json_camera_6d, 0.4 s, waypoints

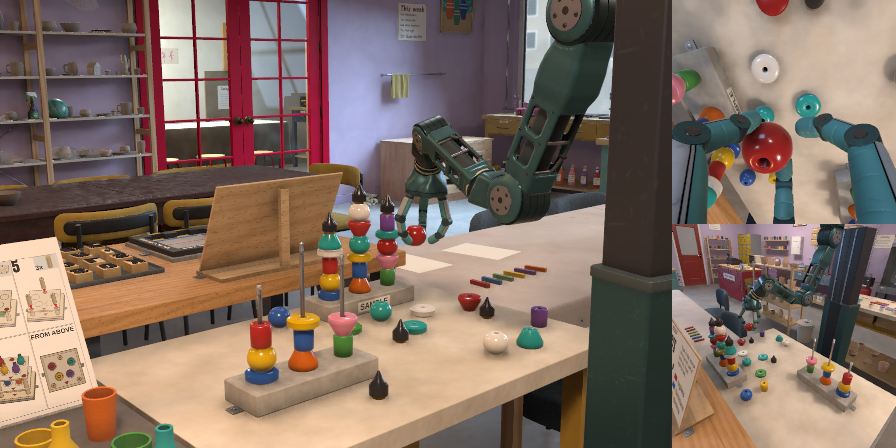R 189 28 1721, -4 97 23, -7 23 -97, 44, tips 0 -34 152, 19 11 149, -30 17 152. Base. Camera 549, -1 -98 -19
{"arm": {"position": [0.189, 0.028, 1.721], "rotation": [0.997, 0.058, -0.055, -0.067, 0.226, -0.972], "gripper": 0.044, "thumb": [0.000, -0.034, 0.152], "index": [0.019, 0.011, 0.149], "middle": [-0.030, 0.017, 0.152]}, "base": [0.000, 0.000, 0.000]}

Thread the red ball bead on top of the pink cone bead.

{"arm": {"position": [0.143, 0.023, 1.631], "rotation": [0.999, 0.044, 0.024, 0.013, 0.224, -0.975], "gripper": 0.029, "thumb": [0.000, -0.025, 0.150], "index": [0.018, 0.011, 0.149], "middle": [-0.020, 0.011, 0.149]}, "base": [0.000, 0.000, 0.000]}
